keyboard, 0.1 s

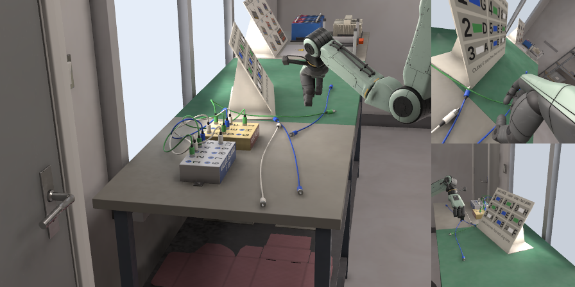R 279 610 1963, -2 100 0, 8 1 100, 15, tips 22 32 129, 23 81 131, 8 52 90, -13 48 80. Base. Camera 673, -1 35 94, 100 4 0

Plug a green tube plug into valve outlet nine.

> d7 w1 i1 e6 j2
